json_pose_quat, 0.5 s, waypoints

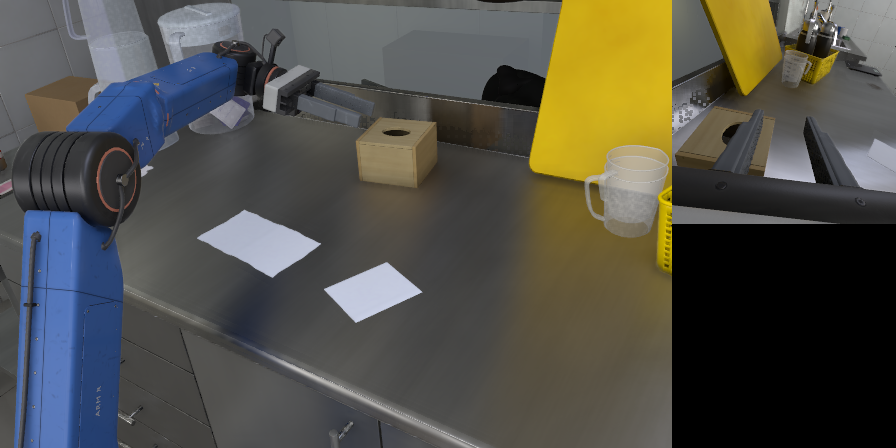R 1045 7 996, 24 -93 -26, -96 -26 5, 52. Camera 221 -695 1432, 61 59 -52, 64 -76 -11
{"arm": {"position": [1.045, 0.007, 0.996], "rotation": [0.385, 0.642, -0.469, 0.469], "gripper": 0.052}}

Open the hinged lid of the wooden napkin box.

{"arm": {"position": [1.084, -0.020, 0.945], "rotation": [0.396, 0.623, -0.476, 0.479]}}
